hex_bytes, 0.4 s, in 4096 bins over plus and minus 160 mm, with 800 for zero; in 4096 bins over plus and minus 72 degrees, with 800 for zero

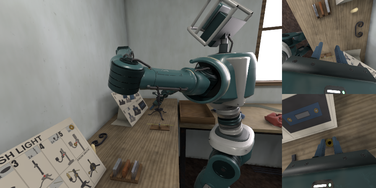R 72 482 1269, -61 74 27, 41 0 91, 25. L -75 176 647, 1 100 -1, -74 1 67, 40. Base. Camera 498, -2 25 97, 100 7 0

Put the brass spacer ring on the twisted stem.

9278016B7800800800FF2800800800800800800A1E800800800
